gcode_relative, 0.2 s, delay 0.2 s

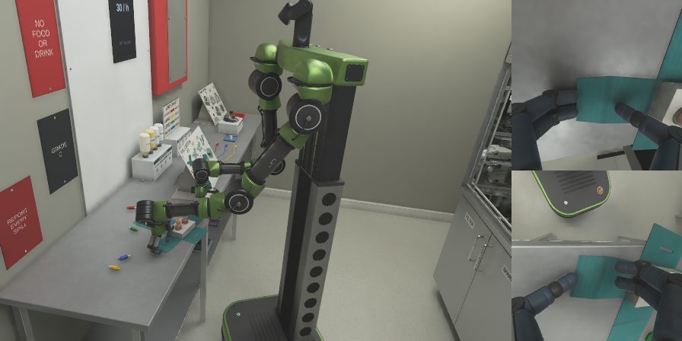R 356 -203 862, 9 32 -94, 26 91 33, 46, tips 0 -32 129, 12 31 130, -12 30 130. L 536 6 854, -7 -9 -99, -60 -79 11, 45, tips 0 32 129, 12 -31 131, -12 -31 131. Base. Camera 578 1271 1780, -28 -87 -41, -96 28 7

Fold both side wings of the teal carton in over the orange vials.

T1 G91 G1 X2.6 Y2.9 Z13.1 A-0.4 B-1.3 C-0.4 S44.9
T2 G91 G1 X-2.8 Y-2.6 Z13.5 A0.0 B0.0 C0.0 S45.0
